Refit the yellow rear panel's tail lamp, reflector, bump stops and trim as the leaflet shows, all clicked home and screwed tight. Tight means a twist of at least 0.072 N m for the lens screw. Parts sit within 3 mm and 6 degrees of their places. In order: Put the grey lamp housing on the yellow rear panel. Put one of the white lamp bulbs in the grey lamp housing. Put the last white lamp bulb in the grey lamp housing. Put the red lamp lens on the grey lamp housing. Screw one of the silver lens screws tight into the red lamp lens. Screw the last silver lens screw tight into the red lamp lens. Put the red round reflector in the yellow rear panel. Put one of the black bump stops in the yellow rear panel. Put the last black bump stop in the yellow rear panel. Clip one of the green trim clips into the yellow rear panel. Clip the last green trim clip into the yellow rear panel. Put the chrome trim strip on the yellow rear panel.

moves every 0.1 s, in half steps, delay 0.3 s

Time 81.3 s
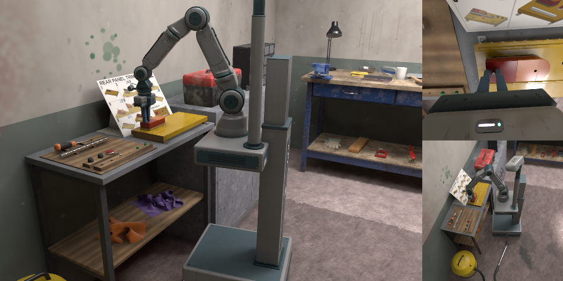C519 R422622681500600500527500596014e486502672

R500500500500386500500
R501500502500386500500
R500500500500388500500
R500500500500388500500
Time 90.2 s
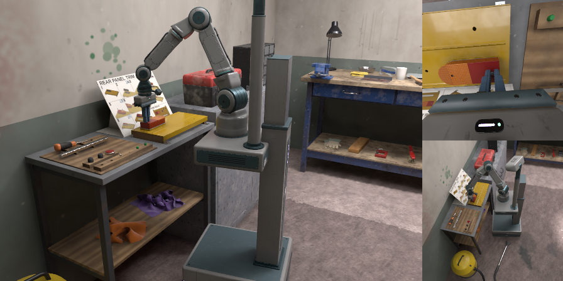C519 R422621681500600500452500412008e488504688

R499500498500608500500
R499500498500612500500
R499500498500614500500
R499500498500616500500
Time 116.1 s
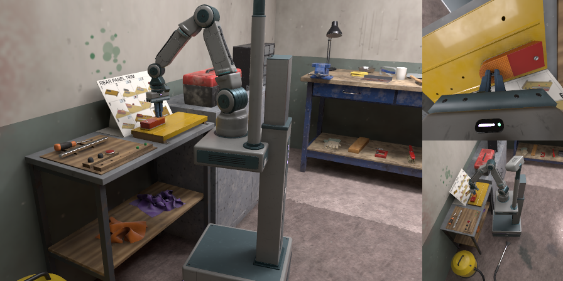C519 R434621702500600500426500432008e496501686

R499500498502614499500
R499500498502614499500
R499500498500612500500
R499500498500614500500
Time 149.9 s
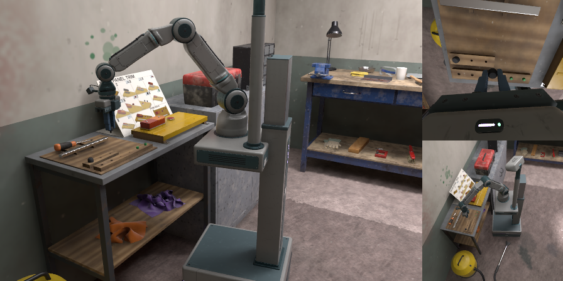C519 R398611623500600500534500594021e473510649

R547500605
R549500604
R548500603
R548500603
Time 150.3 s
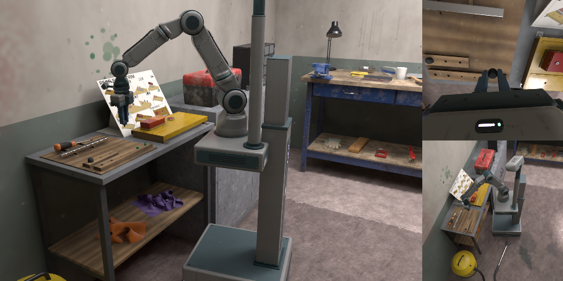C519 R406611643500600500534500594021e480505656

R548500603
R548500603
R546500604
R546500604500498500500
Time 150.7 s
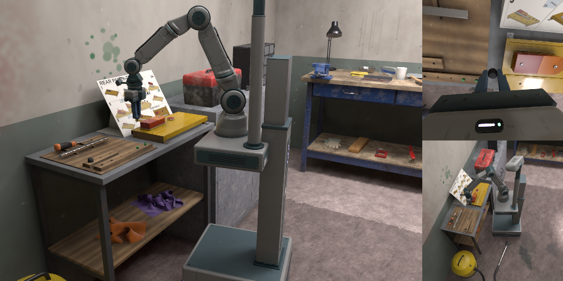C519 R417611668500600500534500594021e490500665

R548500603
R548498603
R548498603
R548500603
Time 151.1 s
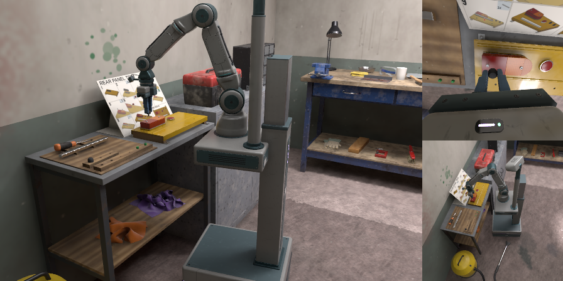C519 R427611690500600499533501594021e495499671

R546500604
R545502602
R544506598
R542512592
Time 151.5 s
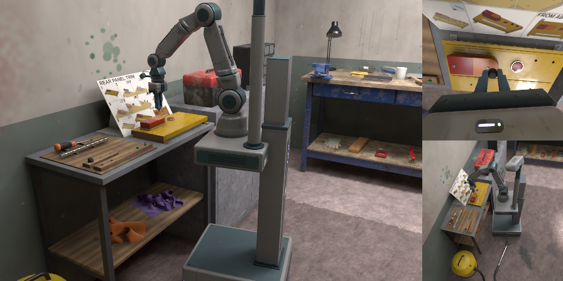C519 R437611712500600500533500594021e497499677

R535528577
R526542559
R516542536
R509532521
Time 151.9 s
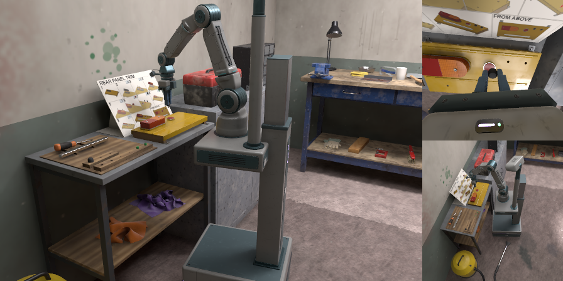C519 R446613733500600500533500594021e494501684

R503516508
hold
hold
R502500499
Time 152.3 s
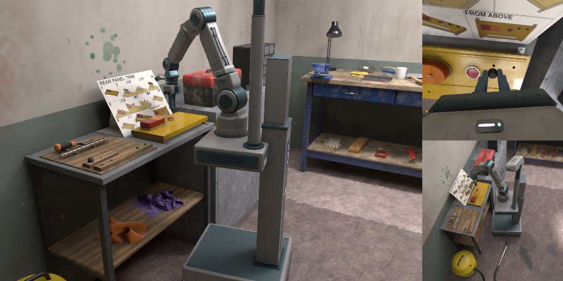C519 R449621740500600500533500594021e491503689

R502502499
R501512502
R503520500
R500520500
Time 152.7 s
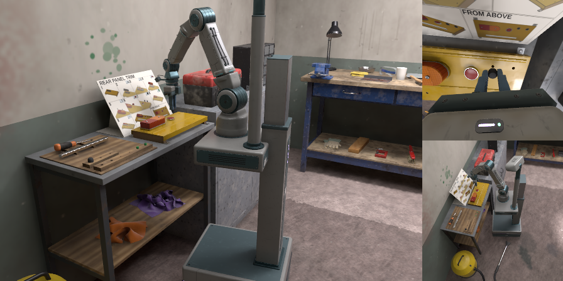C519 R449621740500600500533500594021e491503689

R500514500
R500516500
R500522500
R500526500
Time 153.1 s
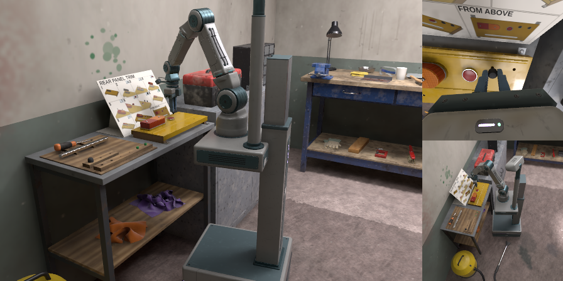C519 R449624740500600500534500594021e489504690

R502524499
R500520500
R500518500
R500518500
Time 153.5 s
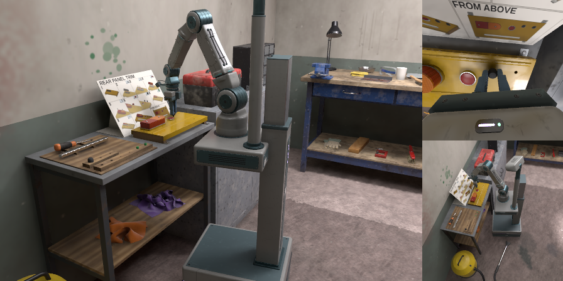C519 R449628740500600500533500594021e487506692

R500522500
hold
hold
R500508500
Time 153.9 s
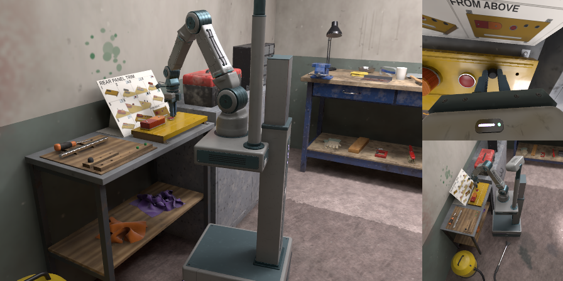C519 R449630740500600501533500594021e486507693

R500496500
R500494500
hold
hold
R500494500500500500510
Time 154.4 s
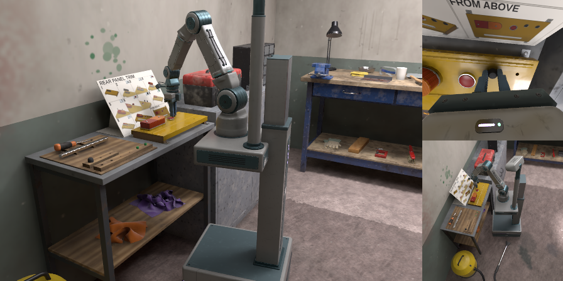C519 R449630740500600500533500594021e486507692

hold
hold
hold
R502492499
R502476499
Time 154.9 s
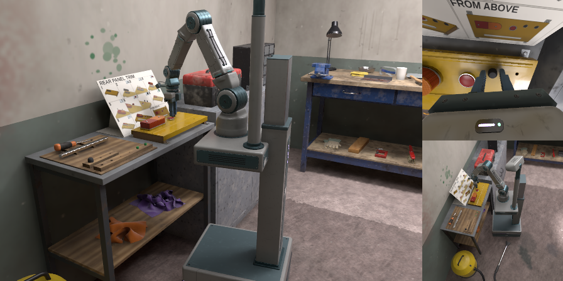C519 R449629740500600501533500594031e487506692

R500466497
R497466492
R490464480
R482456461
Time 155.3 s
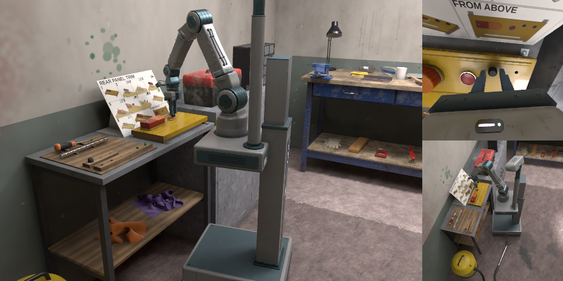C519 R449627740500600500533500594031e488505691

R472460438
R464474419
R457490409
R455496403
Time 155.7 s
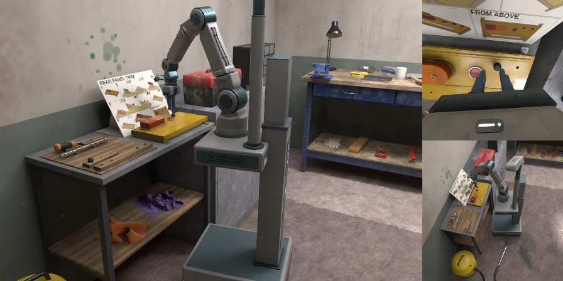C519 R446617734500600500533500594031e494501684

R455500401499500498503
R454500399
R452500400
R452500400
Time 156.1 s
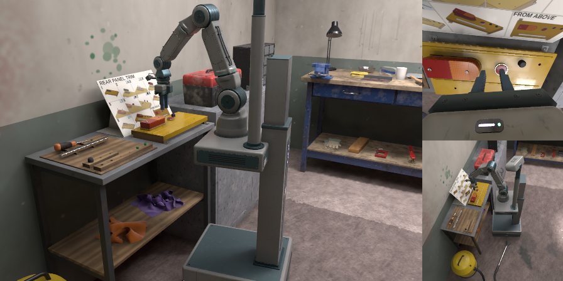C519 R437615714500600500533500594031e494500676

R453500402
R452500400
R454500399
R454500399
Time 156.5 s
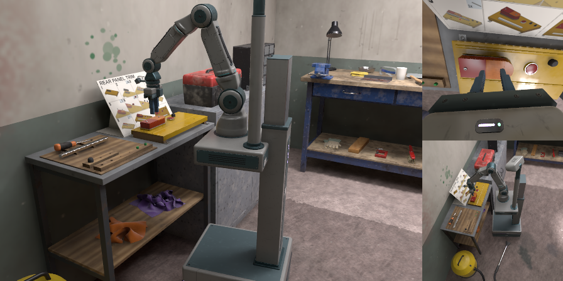C519 R427615692501600500533500594034e491500671

R453500402e473512463
R453500402e470514462
R452500400
R453500402
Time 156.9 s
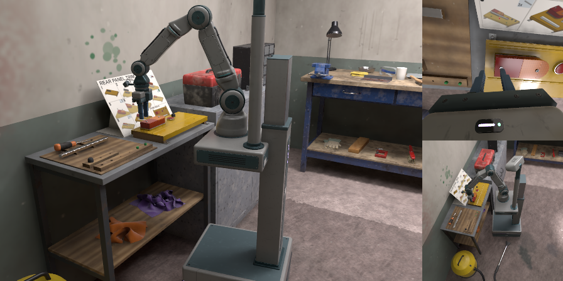C519 R418615671500600500533500594034e486502664

R452500400
R452500400
R453500402501502502500
R455500401
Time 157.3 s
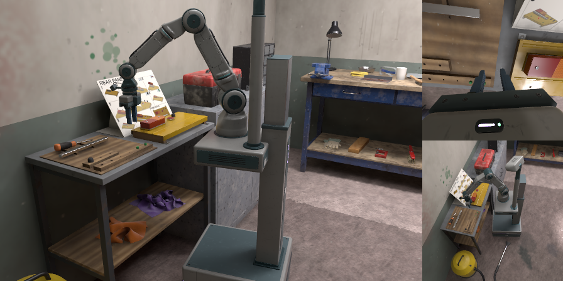C519 R408615649501600500533500594034e479506656

R454500399
R452500400
R452500400
R453500402
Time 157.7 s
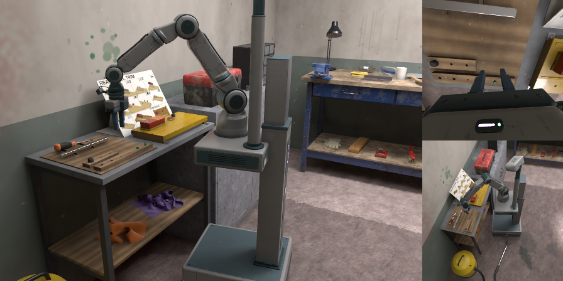C519 R400615631500600501534499594034e473511649

R456506405
R458514411
R465528426
R471544444
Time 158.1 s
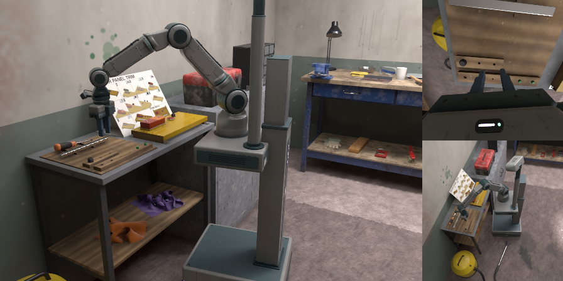C519 R390615609500600501534499594034e465520639

R480550462
R489542476
R496524488
R499510496
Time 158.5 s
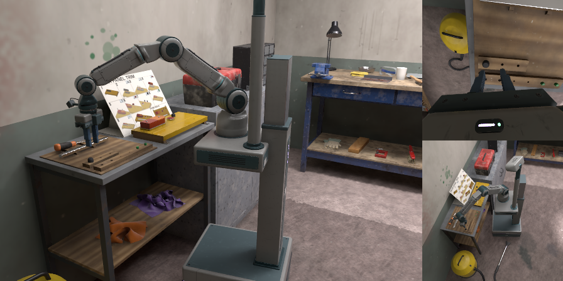C519 R383621593500600501534499594034e457532630

hold
hold
hold
R500506503
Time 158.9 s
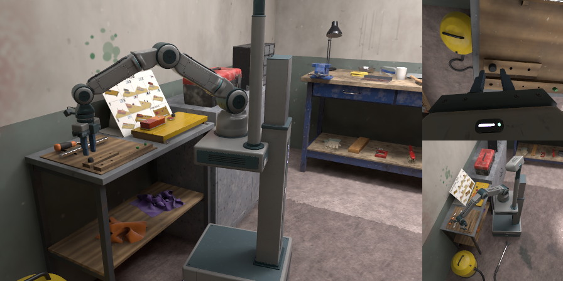C519 R381627589500600500534500594034e454537627

R500514503
R501522502
R500524500
R500526500
R500524500
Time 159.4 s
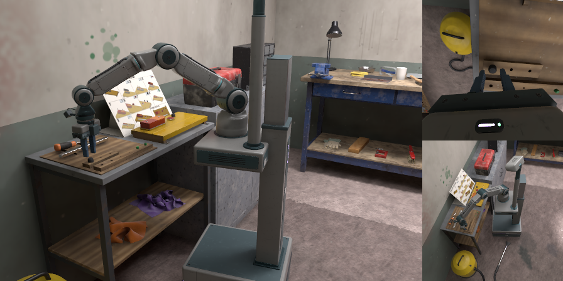C519 R381629590500600500534500594034e454537627

R500516500
hold
R500500500
R501500502500500500466
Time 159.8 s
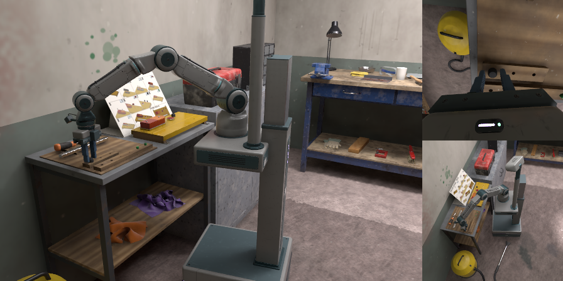C519 R381634590500600500534500594034e453539627

hold
hold
hold
R500496500
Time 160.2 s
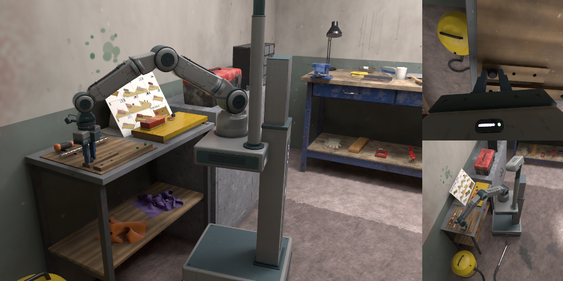C519 R381635590500600500534500594021e453539626

R500480500
R500462500
R502460503
R503466508
R508452517
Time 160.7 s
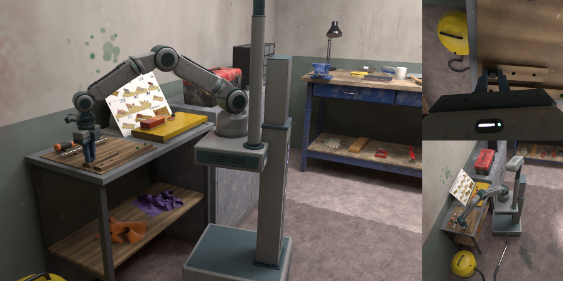C519 R381633590500600500534500594021e453539627

R514432527
R522428544
R530440561
R536460578
